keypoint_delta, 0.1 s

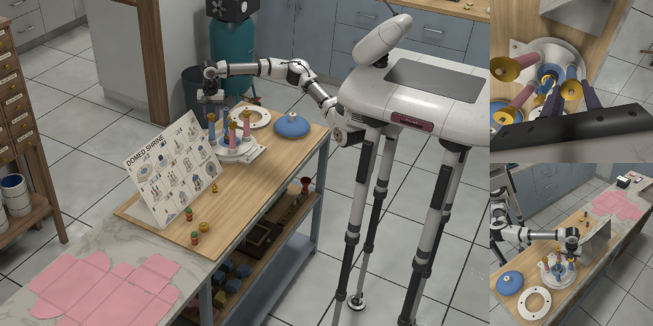R -140 1289 1997, 0 100 0, -100 0 1, 38. Base. Camera 1477, 0 61 79, 100 0 0

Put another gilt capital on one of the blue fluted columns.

R500503501516500498483500499 B500500500
